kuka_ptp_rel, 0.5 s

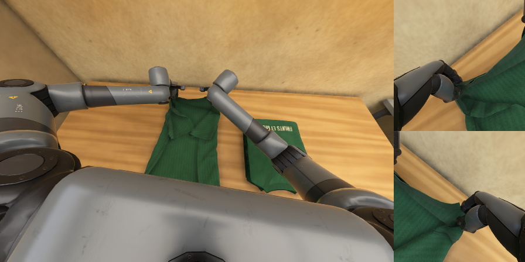R joints 35 17 -45 90 14 -80 50, 600 -12 89, -11 0 -99, 99 8 -11, 0, tips 15 50 119, 25 58 124, 6 59 125, -13 52 121. L joints 52 66 -77 109 39 -58 77, 586 209 87, -11 -1 -99, -99 -8 11, 0, tips 16 -47 120, 25 -59 124, 6 -58 124, -13 -53 121. Torso joints 706. Base. Head 9 62. Camera 113 10 642, 46 7 -88, 16 -99 0

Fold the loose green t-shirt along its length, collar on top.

R: PTP_REL {A1 6.58, A2 -3.91, A3 0.51, A4 -14.60, A5 4.93, A6 4.12, A7 -3.29}
L: PTP_REL {A1 2.77, A2 -6.95, A3 -0.34, A4 -12.46, A5 8.05, A6 1.59, A7 -7.89}
